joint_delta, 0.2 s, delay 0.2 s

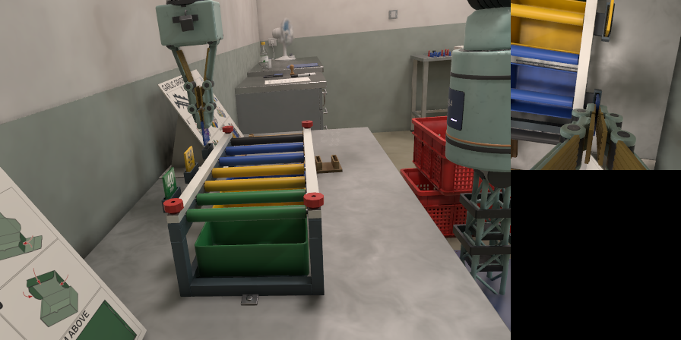R joints -28 50 82 0 48 118, 826 427 200, 0 -1 -100, 100 0 0, 3. Torso joints 235. Base. Camera 601 1302 372, 13 -94 -32, -99 -10 -9

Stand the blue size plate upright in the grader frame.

R500504504500492500497
